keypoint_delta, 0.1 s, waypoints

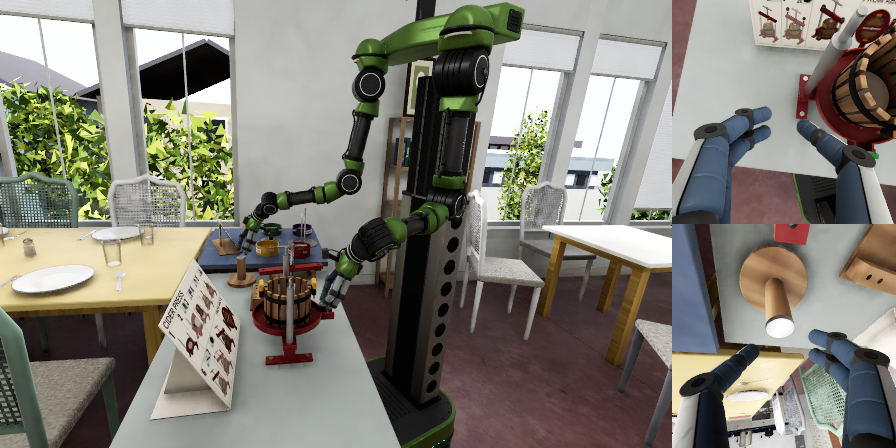R -380 507 1367, -35 88 -31, 55 -8 -83, 54, tips 0 -36 146, 12 35 147, -12 35 146. L -6 444 827, -47 87 -16, -22 5 97, 27, tips 0 23 145, 12 -22 147, -12 -21 146. Base. Camera 1386, 1 27 96, 100 -5 0

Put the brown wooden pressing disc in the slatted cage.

R499501501497501504501501497t500499500i500500500m500501500 L500500500500501503503501495i500499500m500500500 B500500500
